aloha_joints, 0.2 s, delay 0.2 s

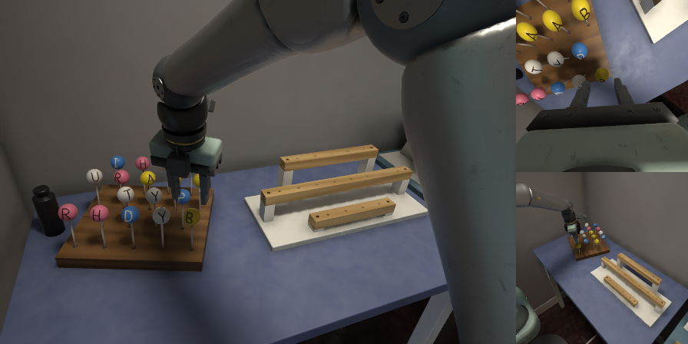R joints -26 24 -7 96 -2 54 54, 554 174 174, 12 -5 -99, -55 -84 -3, 45. Torso joints 531. Base. Camera 45 266 543, 78 -35 -52, -37 -93 6
[-0.456, 0.422, -0.124, 1.674, -0.041, 0.948, 0.949, 0.41, 0.531, 0.000, 0.000, 0.000]

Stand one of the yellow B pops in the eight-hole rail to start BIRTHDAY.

[-0.452, 0.442, -0.125, 1.682, -0.035, 0.922, 0.955, 0.41, 0.531, 0.000, 0.000, 0.000]
